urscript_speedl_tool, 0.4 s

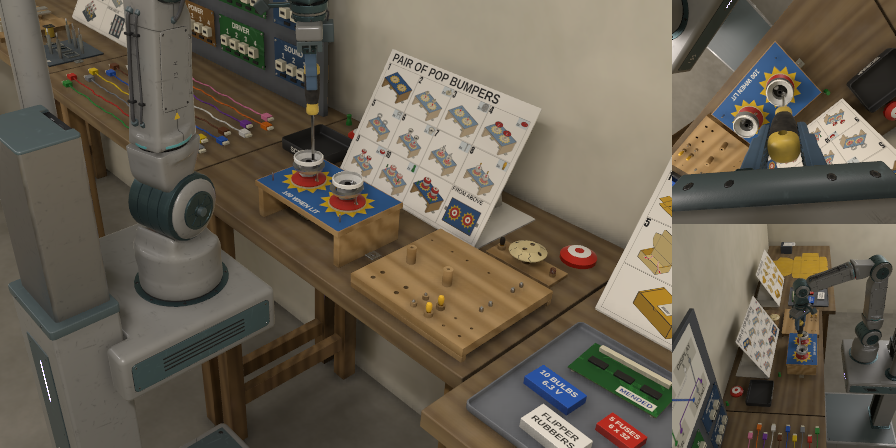R -40 552 1405, 4 100 -1, -1 1 100, 31. Base. Camera 821, 1 53 85, 100 -1 0

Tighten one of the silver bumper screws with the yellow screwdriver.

speedl(in_tool([0.001, -0.001, 0.014, -0.01, 0.00, -0.31]), a=5)
rq_move(205)
set_base([0.000, 0.000, 0.000])
